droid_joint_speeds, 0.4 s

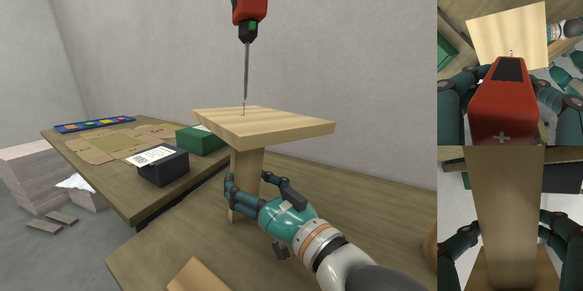R joints 33 14 -51 91 32 -4 -95, 449 171 876, 50 86 -1, -86 50 0, 63, tips 0 -41 145, 12 38 146, -12 38 147. L joints 147 66 -115 97 -49 84 -87, 436 184 1191, 5 0 -100, -71 -71 -3, 35, tips 0 24 144, 12 -27 146, -12 -27 146. Torso joints 477. Base. Head 36 22. Camera 183 54 1067, 75 54 -38, 59 -81 0

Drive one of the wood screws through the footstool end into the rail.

[0.00, 0.00, 0.00, 0.00, 0.00, 0.00, 0.00, 0.62, 0.000, 0.000, 0.000, 0.000, 0.000, 0.000, 0.000, 0.000, 0.000, -0.01, 0.01, 0.00, 0.01, -0.01, -0.01, 0.00, 0.84, 0.000, 0.000, 0.000, 0.000, 0.000, 0.000, 0.000, 0.000, 0.000, 0.000, 0.000, 0.000, 0.000, 0.00, 0.00]
